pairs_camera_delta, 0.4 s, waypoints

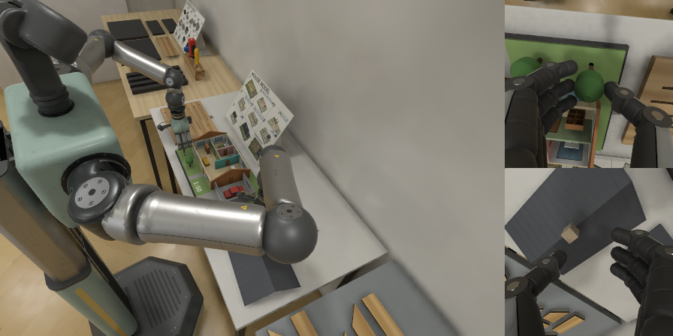R 34 187 968, -7 67 74, 26 -70 66, 49, tips 0 -34 145, 23 32 146, 0 33 147, -23 33 147. L -320 -115 1329, -3 72 69, -44 -64 64, 31, tips 0 26 145, 23 -21 147, 0 -23 147, -23 -21 147. Base. Camera 995, 7 -68 -73

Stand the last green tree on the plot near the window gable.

R: position x=+0 y=+0 z=+0 rotation rx=+0.0 ry=+0.0 rz=+0.0 thumb thumb_x=+0 thumb_y=+0 thumb_z=+0 index index_x=+0 index_y=+0 index_z=+0 middle middle_x=+0 middle_y=+0 middle_z=+0 ring ring_x=+0 ring_y=+0 ring_z=+0 | L: position x=+0 y=+11 z=+11 grip=-4 thumb thumb_x=+0 thumb_y=-2 thumb_z=+0 index index_x=+0 index_y=+1 index_z=+0 middle middle_x=+0 middle_y=+3 middle_z=-1 ring ring_x=+0 ring_y=+1 ring_z=+0 | base forward=+0 left=+0 turn_left=+0.0
